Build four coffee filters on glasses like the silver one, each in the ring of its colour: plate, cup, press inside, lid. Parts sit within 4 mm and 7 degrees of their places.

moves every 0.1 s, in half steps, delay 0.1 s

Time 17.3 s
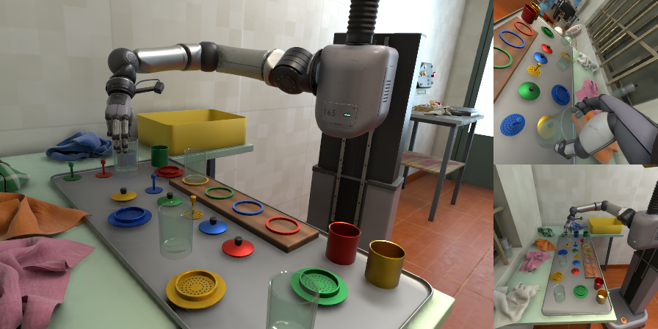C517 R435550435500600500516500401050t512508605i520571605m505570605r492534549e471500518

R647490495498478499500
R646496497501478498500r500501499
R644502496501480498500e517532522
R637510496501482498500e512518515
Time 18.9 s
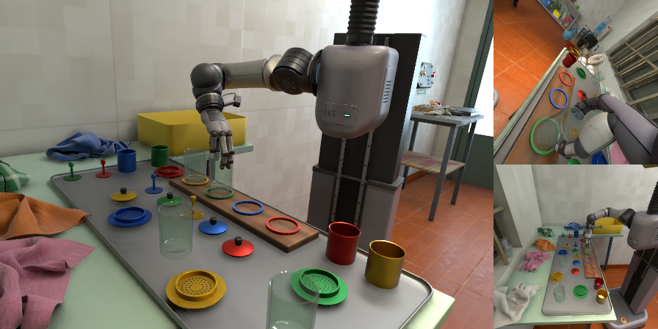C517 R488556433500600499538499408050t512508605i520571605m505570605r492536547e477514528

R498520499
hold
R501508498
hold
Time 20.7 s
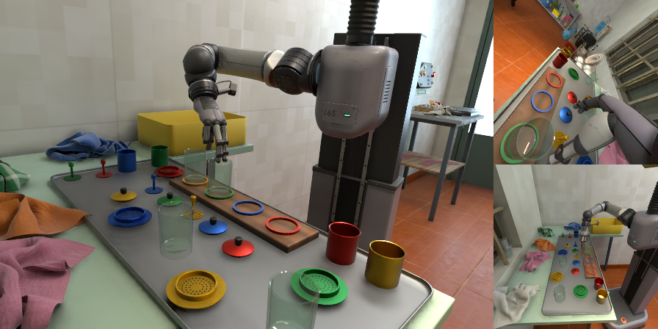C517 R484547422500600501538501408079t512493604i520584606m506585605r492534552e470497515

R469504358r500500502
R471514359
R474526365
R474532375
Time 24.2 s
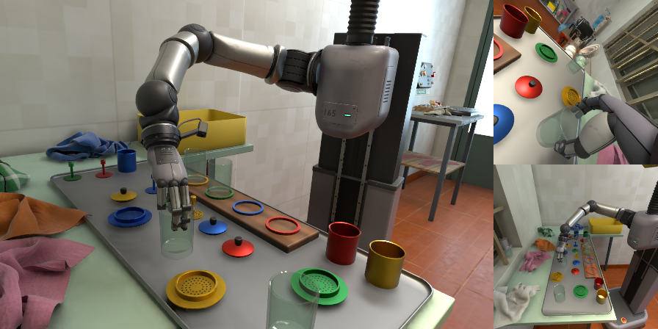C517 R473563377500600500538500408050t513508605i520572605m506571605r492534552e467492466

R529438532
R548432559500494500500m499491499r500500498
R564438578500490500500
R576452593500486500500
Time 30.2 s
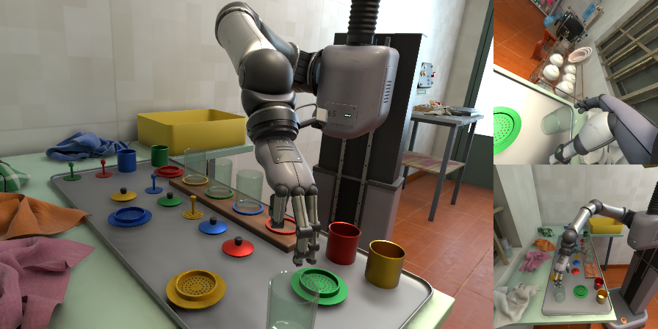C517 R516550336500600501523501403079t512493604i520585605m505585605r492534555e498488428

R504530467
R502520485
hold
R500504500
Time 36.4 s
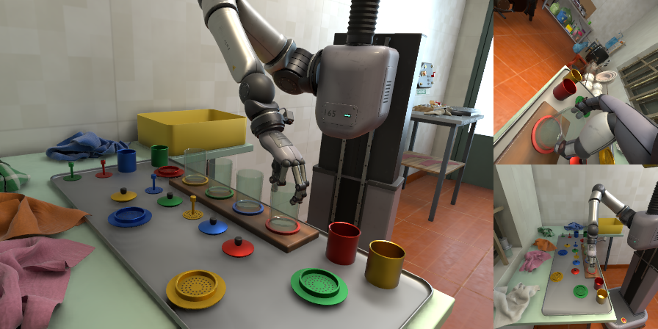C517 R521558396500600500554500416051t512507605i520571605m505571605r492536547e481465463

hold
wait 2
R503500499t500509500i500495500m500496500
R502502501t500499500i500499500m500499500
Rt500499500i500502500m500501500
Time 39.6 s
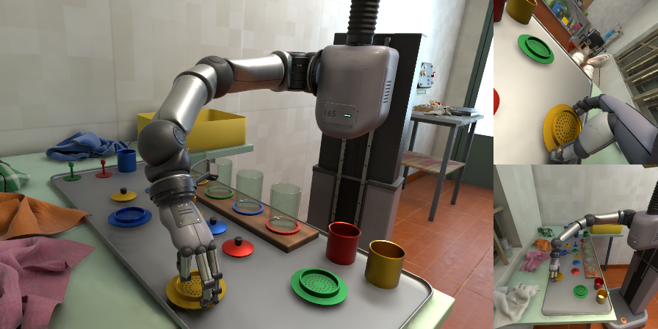C517 R486575350500600500554500416069t513498605i520580605m505580605r492534555e482510439

hold
R503496502
hold
hold
R502498501
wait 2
R500500500t500508500i500492500m501492500
R500502500t500511500i500488500m501488500
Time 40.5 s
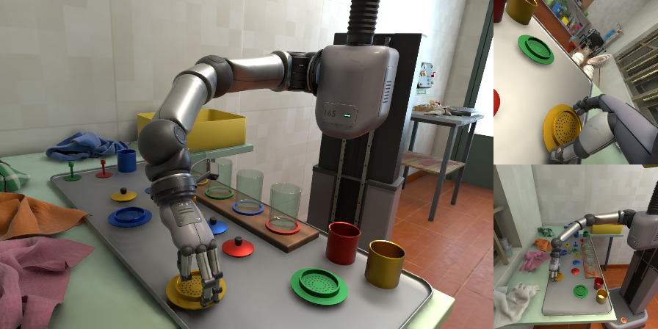C517 R486575350500600500554500416069t513498605i520580605m505580605r492534555e481510439

Rt500511500i500488500m500488500
Rt500501500i499500500m500499500
R503500499t500507500i499500500m500499499r500500499
R502498501t500514500i499497500m500497499r500500497
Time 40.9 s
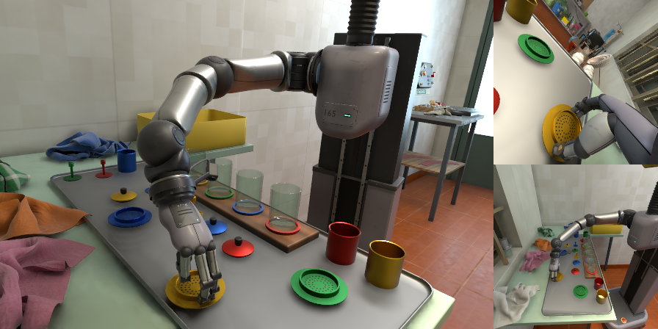C517 R486575350500600500554500416055t513504605i520572605m505572606r492534555e482510439

R501488503t500516499i500494500m500494499
R501474510t501516499i500491500m500491499
R498456534500496500500r500500498
R491442563500494500500m500490499r500500498
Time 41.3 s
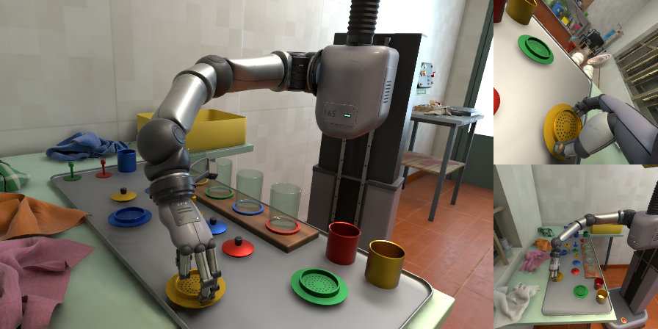C517 R486574351501600500554500416053t513507605i520573605m505573605r492534553e481509439

R485436595500490500500r500500498
R483436614500486500500
R482440626502484501500m500491499r500500498
R485442630502482501500e451466623
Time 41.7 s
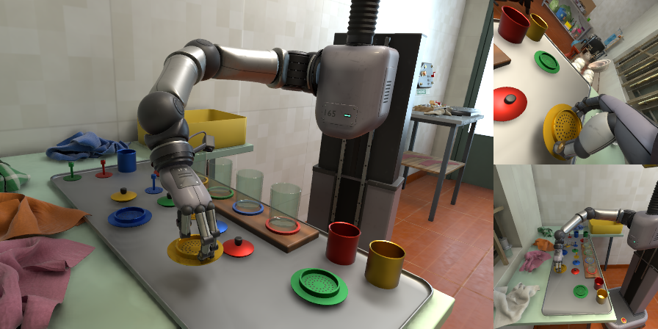C517 R484565363500600500558500418053t513506605i520572606m505572605r492534550e472500452

R483446633502480501500
R482450635500476500500r500501498
R482452635501474498500
R482454635501474498500
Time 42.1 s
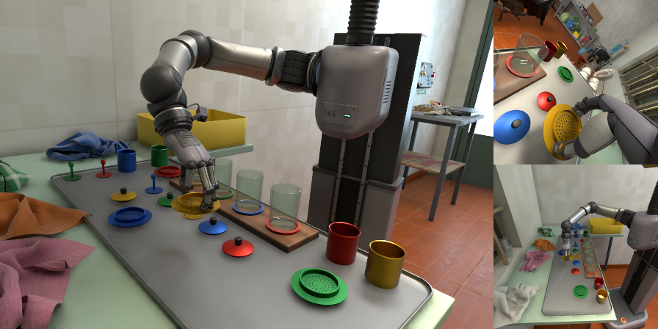C517 R480556385499600500566500425053t513506605i520572606m506572605r492534549e465495473

R482458635503474499500
R480460636502474501500r499501499
R479464638502474501500
R479468638501476498500
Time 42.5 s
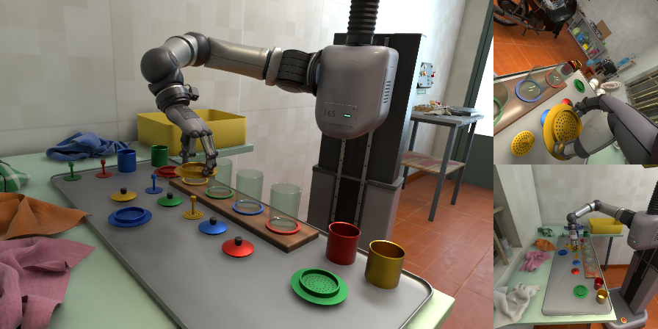C517 R477548410500600500577500436053t513506605i520572606m506572605r491536547e465496498

R481472639501476498500
R481478639501478498500
R482486635502480501500
R480498627502482501500
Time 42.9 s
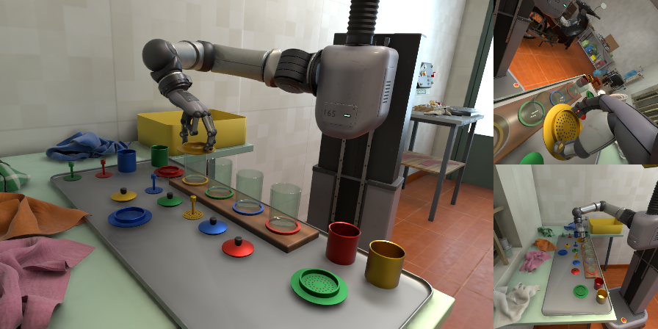C517 R474544430500600499584499446053t513506605i520572606m506572605r491536547e468500512

R483512605
R487522581503490499500
R493528552
R496526528
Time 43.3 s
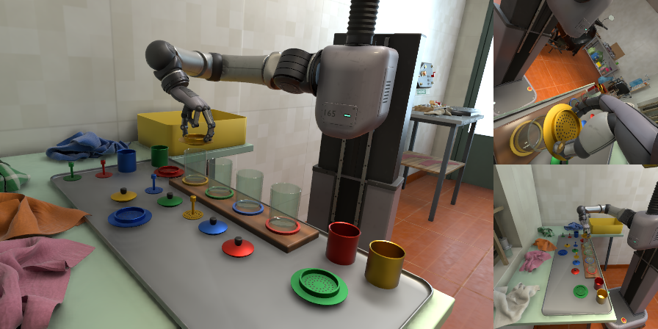C517 R471545448500600499588500452053t513506605i520572606m506572605r491536547e475507525

R498518511
hold
R500502500
hold
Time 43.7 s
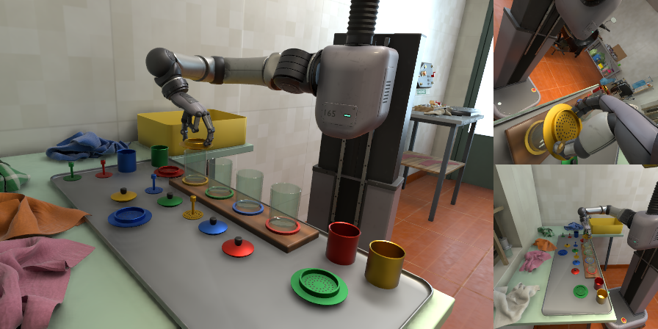C517 R471549452500600500589500454053t513506605i520572606m506572605r491536547e477509528

hold
hold
hold
R500500496
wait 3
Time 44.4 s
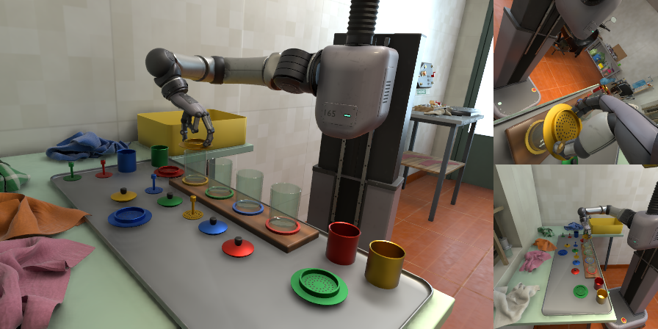C517 R471549452500600500589500454053t513506605i520572606m506572605r491536547e476509527

hold
R503504499
R503508499
R503516499
R501518498
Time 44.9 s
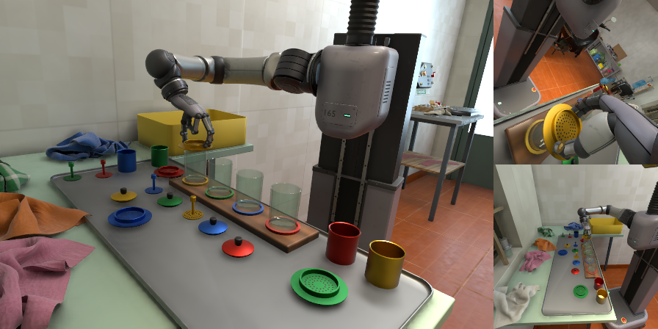C517 R471550452500600500589500454053t513506605i520572606m506572605r491536547e476509527

R501516498
R501508498
hold
hold
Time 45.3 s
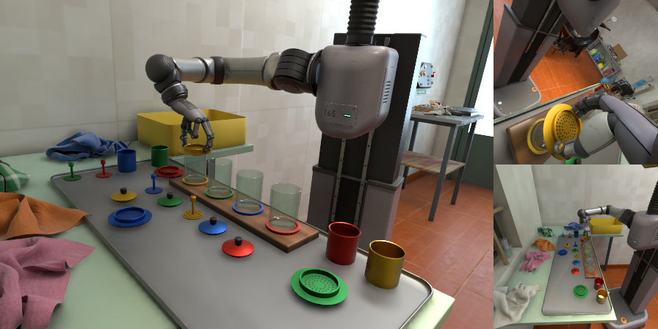C517 R471552452500600500589500454053t513506605i520572606m506572605r491536547e476509527

R503500499t500512499i499494499m500494499
R503502499t500504500i500498500m500498500
Rt500499500i500501500m500501500
R501498498t500498500i500502500m500502500
R500488500t500497500i500503500m500504500
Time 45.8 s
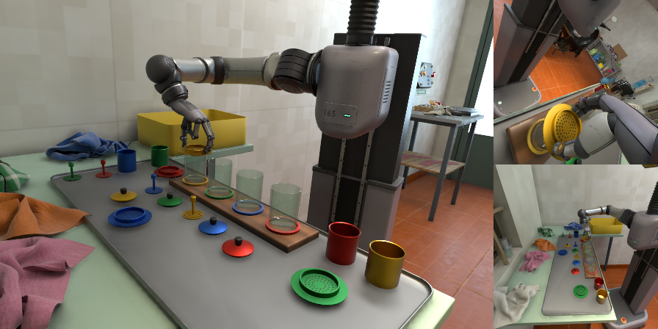C517 R471552452500600500589500454056t513505605i520573605m506573605r491536547e476509527

R495474504500498500500t500496500i500505500m500504500
R477458521500492500500t500495500i500506500m500506500r500499504
R458450540500482500500
R439456559500472500500r500500505
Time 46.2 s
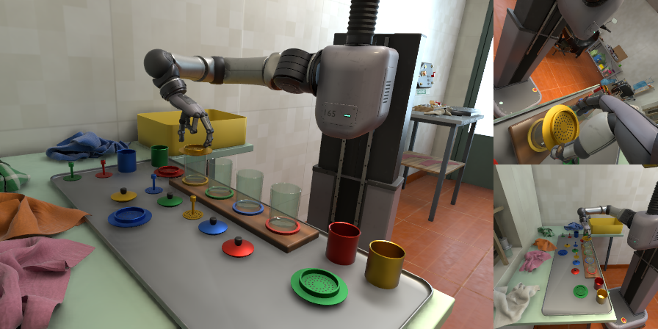C517 R469548453500600500590500456066t513500605i520579605m506578605r491535548e476509528

R428472570500462500500r501499505
R424504573500460500500
R427536572500460500500r500499503
R438574561502470501500
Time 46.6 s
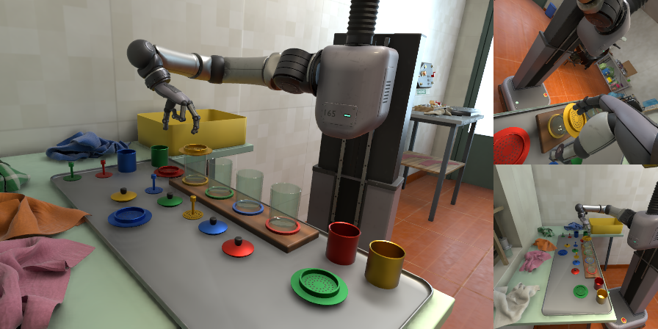C517 R457545465500600499597499474069t513498605i520580605m506580605r492534554e476509527

R454600547502478501500r500500501
R473610528
R486608515
R494594506
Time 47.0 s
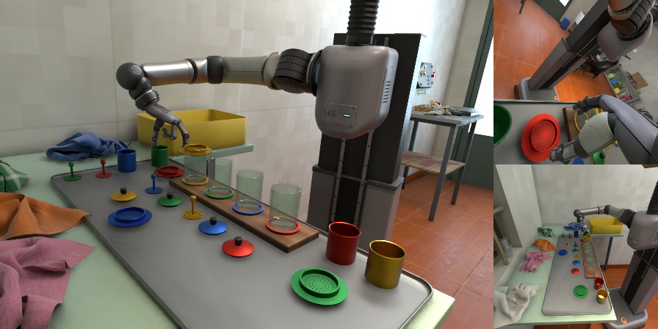C517 R450560472501600500599499486069t513498605i520580605m506580605r492534555e475509526

R499578502
R500556500
R503536499
R501518498
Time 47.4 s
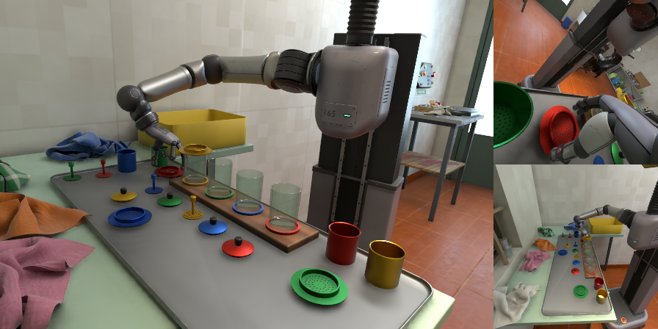C517 R449573473501600500599499487069t513498605i520580605m506580605r492534555e474508524

hold
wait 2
R502500501t500503500i500496500m500496500
R503502499t500511500i500488500m500488500
Rt500511500
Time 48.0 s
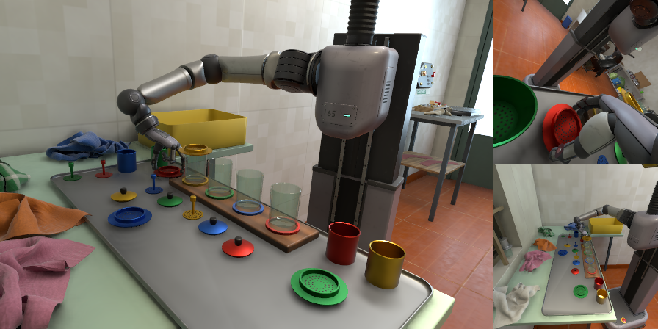C517 R449575473500600500599500486065t513500605i520578605m506578605r492534555e473508523

R503502499t500507500i499500500m500497500
Rt500503500i499500500
R502498501t500510500i499497500m500498499r500500498
R502488501t500514500i500492500m499494499
R501470498r500500497
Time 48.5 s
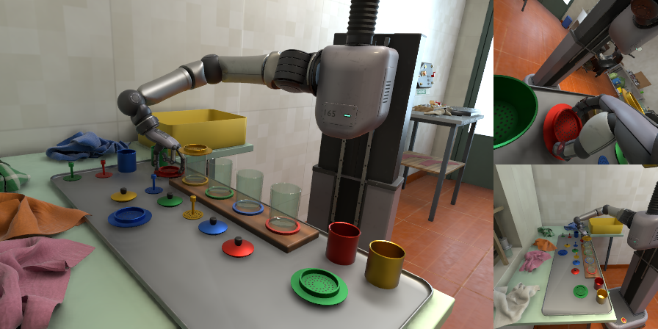C517 R449575473500600500599500486055t513505605i520573605m506573605r492534555e473508523

R502438497t501515499i500490500m500491499
R507410493r500500498
R518386483r500500498
R531376470r500500498
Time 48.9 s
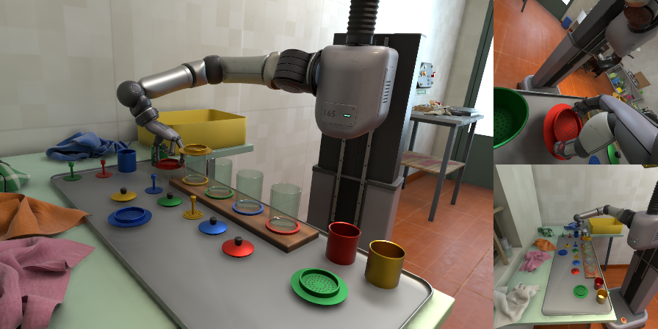C517 R449567472500600500599500486053t512506605i520572606m505572605r492534552e475509525

R546378453
R560386438i499492499r500500498
R573402425
R583416417
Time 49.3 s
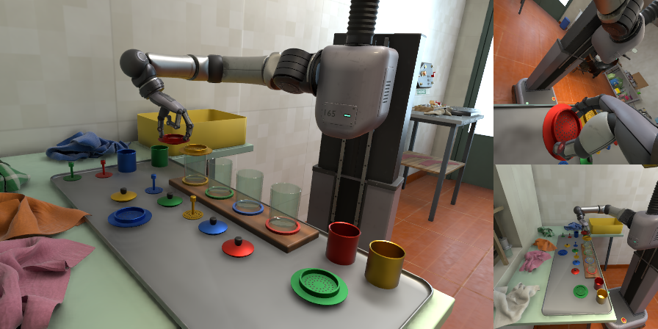C517 R457546465500600500599500486053t512506605i520571605m506571605r492534549e474507524

R590432410r500501498
R593442405
R597454402
R599464399e475458435
